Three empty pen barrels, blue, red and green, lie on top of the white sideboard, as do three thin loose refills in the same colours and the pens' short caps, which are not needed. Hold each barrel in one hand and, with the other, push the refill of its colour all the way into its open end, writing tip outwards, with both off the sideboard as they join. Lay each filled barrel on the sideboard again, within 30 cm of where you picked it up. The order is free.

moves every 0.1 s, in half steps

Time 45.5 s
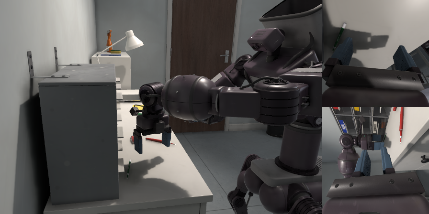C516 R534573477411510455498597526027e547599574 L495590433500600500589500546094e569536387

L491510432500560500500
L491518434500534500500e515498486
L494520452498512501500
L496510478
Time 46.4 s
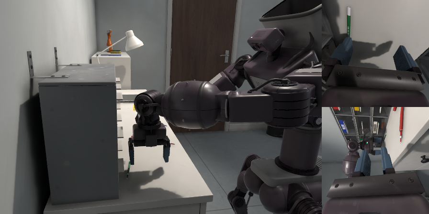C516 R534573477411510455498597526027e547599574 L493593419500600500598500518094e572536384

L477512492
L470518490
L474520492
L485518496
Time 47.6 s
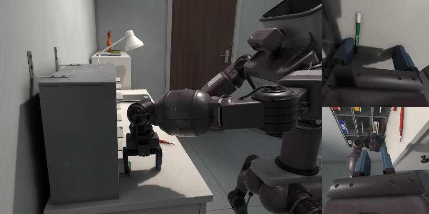C516 R534573477411510455498597526027e547599574 L488600418500600500598500518087e569541388

L521500504500500500460
L520500503500500500460
L517500502500500500467
L512500503
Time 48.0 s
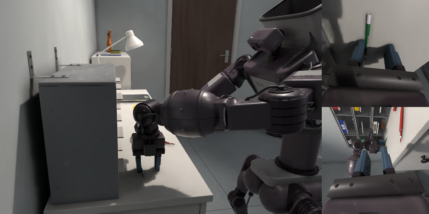C516 R534573477411510455498597526027e547599574 L493600419500600500598500518038e572540385

L507500502
hold
hold
hold
hold
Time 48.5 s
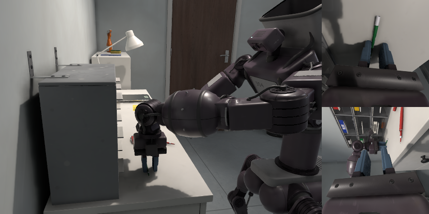C516 R534573477411510455498597526027e547599574 L493600419500600500598500518021e572540384

L489502516
L479506528500498500479
L484504525
hold
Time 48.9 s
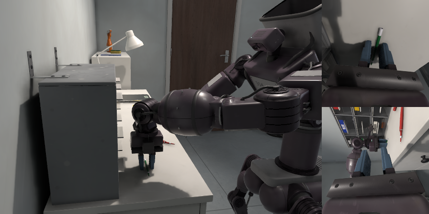C516 R534573477411510455498597526027e547599574 L491600422500600500598500519019e569541387

hold
L500504503
hold
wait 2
L506480501e504482495
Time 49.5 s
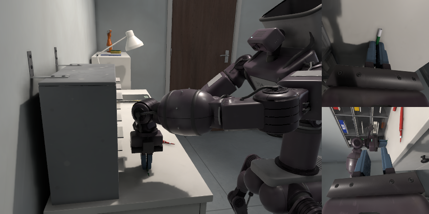C516 R534573477411510455498597526027e547599574 L491600423500600500598500519004e569541387

L514456505500498500500
L519430516500482500500
L526426531500464500500
L525444553500444500500
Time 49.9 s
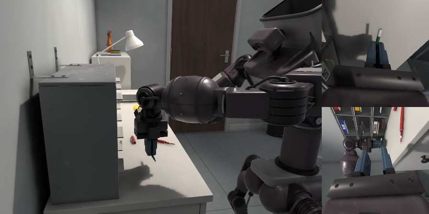C516 R534572477411510455498597526027e547599574 L494588426499600500595501532004e571535385

L526464571499428498500e488484511
L523478580500420497500e480488517
L522480579500418500500
L524486578500418500500
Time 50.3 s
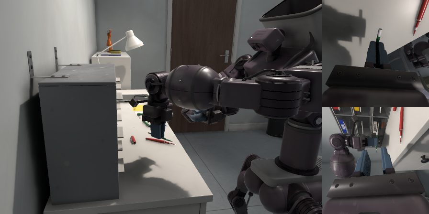C516 R534573477411510455498597526027e547599574 L499582440500600500569500573004e568532388

L522482579500418500500
L523480583500420500500
L525482586500424500500e471492535
L529482588500440500500
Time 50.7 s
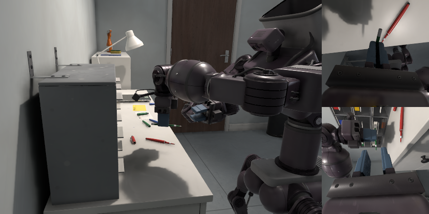C516 R534573477411510455498597526027e547599574 L505578460500600499509501600004e562532394

L536482583500460500500
L543488560502480499500
L543494533
L530498513
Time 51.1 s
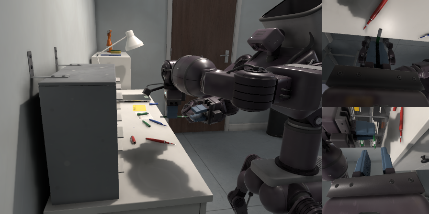C516 R534573477411510455498597526027e547599574 L514575473500600500490500600004e559531399

hold
L500500500
hold
R496500498
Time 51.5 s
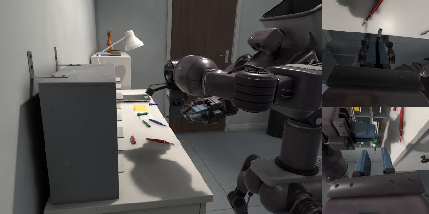C516 R534573477411510455498597526027e547599574 L515575474500600500490500600004e559531399

R475500497e488486507
R452500493500500500494
R448498494
R461500495
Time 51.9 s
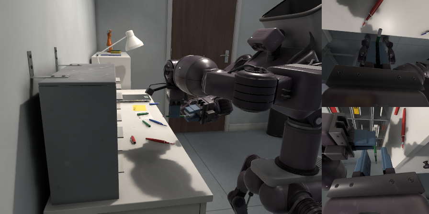C516 R526572476411510455498597526027e544596576 L515575474500600500490500600004e559531399

R478500497
hold
hold
R501500502500500500479
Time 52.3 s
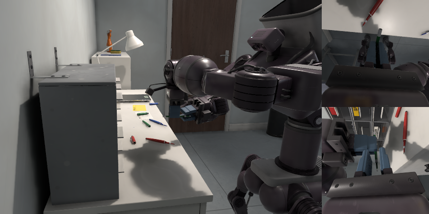C516 R524572476411510455498597526021e543595576 L515575474500600500490500600004e559531399

hold
R500500500
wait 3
L500500500500500500512
hold
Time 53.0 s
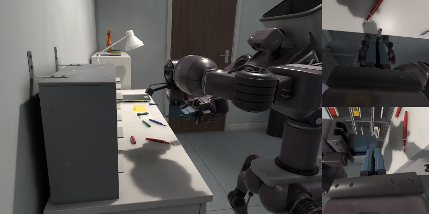C516 R524572476411510455498597526005e543595576 L515575474500600500490500600004e559531399

hold
hold
hold
hold
L491490502
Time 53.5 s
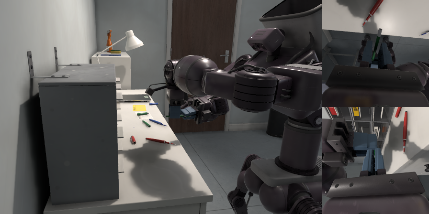C516 R524572476411510455498597526005e543595576 L515575474500600500490500600016e559531399

L476474508
L461474527500504500503
L451494555500512500500
L448516574500530500506e455504577
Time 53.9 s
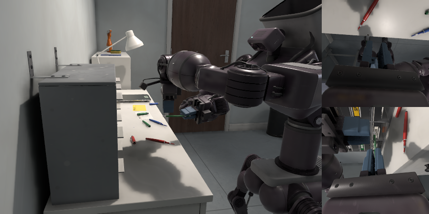C516 R524572476411510455498597526005e543595576 L508571480500600500494500600016e554530406

L452528582500554500500
L456530581501572502508
L460534580501582502500
L461534577501584502500
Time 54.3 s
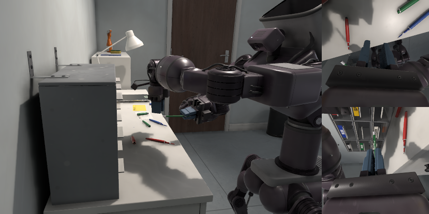C516 R524572476411510455498597526005e543595576 L499576495501600500534500594025e546533424

L461534577501584502500e476510588
L459536579501580502500
L459542581501572502500
L466548568500550500500
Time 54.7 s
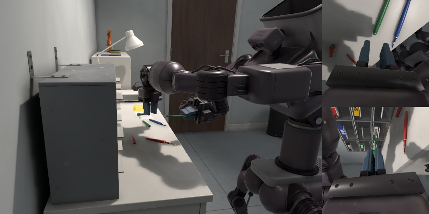C516 R524572476411510455498597526005e544595576 L491584512501600500581499558025e541537445

L477550545498524501500
L488538521
L496520508
hold
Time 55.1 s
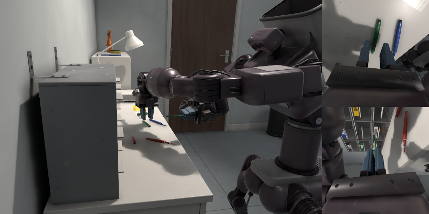C516 R524572476411510455498597526005e543595576 L486593521500600499590500544025e541541454

hold
hold
L498520497
L498538494500502500500
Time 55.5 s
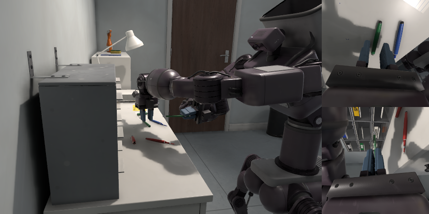C516 R524572476411510455498597526005e544595576 L486596520500600499590500544025e541541454

L500540497
L500526500
hold
L500504500
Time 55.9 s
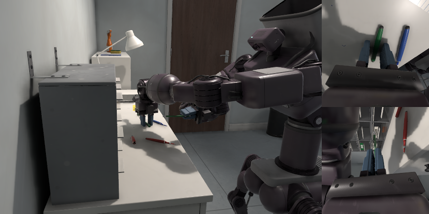C516 R524572476411510455498597526005e543595576 L486600520500600499590500543025e542545454

L500502500502500499475
hold
L500502500500500500500
hold
